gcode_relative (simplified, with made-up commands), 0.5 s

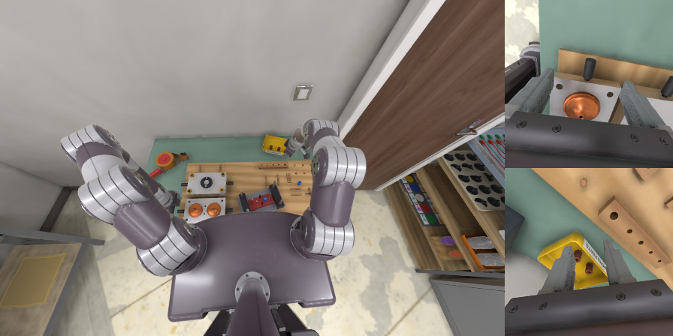R 553 -258 98, 24 6 -97, -74 66 -14, 42. L 273 352 93, 0 0 -100, 100 -5 0, 94. Base. Camera 9 -5 923, 49 -4 -87, -8 -100 0

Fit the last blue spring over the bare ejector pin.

T1 G91 G1 X-24.2 Y-9.5 Z-1.1 A-2.8 B2.4 C19.6 S44.6
